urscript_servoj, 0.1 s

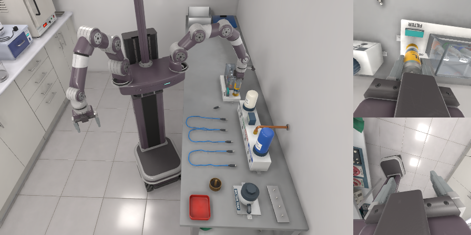R joints 44 12 29 101 0 38 -44, 318 -436 280, 0 0 -100, 0 -100 0, 94. L joints 78 45 27 77 0 31 163, 149 622 132, 0 0 -100, -88 47 0, 43. Torso joints 881. Base. Camera 1282 -315 1197, -66 26 -71, 38 93 -1
servoj([0.7670, 0.2177, 0.4995, 1.7661, -0.0006, 0.6594, -0.7667]) # right
rq_move(0) # right
servoj([1.3690, 0.7872, 0.4789, 1.3408, 0.0011, 0.5374, 2.8480]) # left
rq_move(138) # left
set_torso([0.881])
set_base([0.000, 0.000, 0.0000])

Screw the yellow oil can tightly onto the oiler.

servoj([1.3677, 0.7914, 0.4825, 1.3407, 0.0014, 0.5295, 2.8490]) # left
rq_move(165) # left
